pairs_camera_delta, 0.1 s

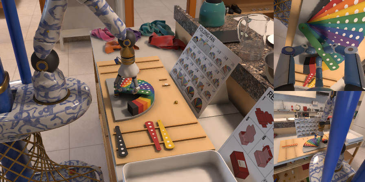R -32 -1 1347, 3 83 56, 99 -9 8, 25, tips 0 -21 132, 20 10 132, -17 8 132. Base. Camera 1573, -2 -85 -52

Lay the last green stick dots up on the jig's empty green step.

position x=+0 y=+3 z=+2 rotation rx=-0.1 ry=+0.0 rz=-0.1 grip=-15 thumb thumb_x=+0 thumb_y=+1 thumb_z=-1 index index_x=-5 index_y=-2 index_z=-3 middle middle_x=+3 middle_y=+0 middle_z=-1 | base forward=+0 left=+0 turn_left=+0.0
